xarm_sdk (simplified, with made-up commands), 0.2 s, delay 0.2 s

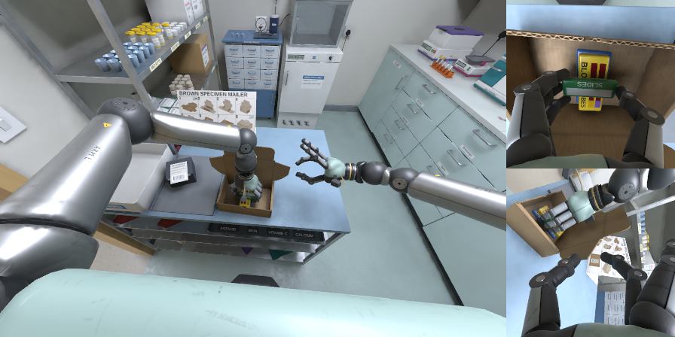R 531 -140 1049, 19 95 -24, 35 16 92, 30, tips 0 -25 145, 23 103 129, 0 23 147, -23 103 129. L 496 63 893, 0 1 -100, 7 100 1, 81, tips 0 48 145, 23 -39 147, 0 -50 147, -23 -39 147. Base. Head 5 52. Camera 131 4 1546, 62 5 -79, 8 -100 0
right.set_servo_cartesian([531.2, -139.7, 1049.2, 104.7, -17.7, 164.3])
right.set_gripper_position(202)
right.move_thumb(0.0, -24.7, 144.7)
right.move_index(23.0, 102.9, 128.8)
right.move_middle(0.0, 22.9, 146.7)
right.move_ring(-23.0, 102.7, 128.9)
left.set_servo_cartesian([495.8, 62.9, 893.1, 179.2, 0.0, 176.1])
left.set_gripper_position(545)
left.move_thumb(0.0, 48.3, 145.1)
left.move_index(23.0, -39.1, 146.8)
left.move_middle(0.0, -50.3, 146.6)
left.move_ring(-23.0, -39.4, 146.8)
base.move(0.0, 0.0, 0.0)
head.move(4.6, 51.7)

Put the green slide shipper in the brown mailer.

right.set_servo_cartesian([545.0, -106.2, 1064.2, 102.4, -37.6, 162.4])
right.set_gripper_position(200)
right.move_index(23.0, 103.2, 128.4)
right.move_middle(0.0, 23.2, 146.8)
right.move_ring(-23.0, 102.6, 129.0)
left.set_servo_cartesian([495.9, 63.9, 904.4, 179.2, 0.0, 176.0])
left.set_gripper_position(572)
left.move_thumb(0.0, 51.3, 145.1)
left.move_index(23.0, -42.7, 146.8)
left.move_middle(0.0, -53.1, 146.5)
left.move_ring(-23.0, -42.9, 146.8)
base.move(0.0, -0.1, 0.0)
head.move(4.5, 51.6)
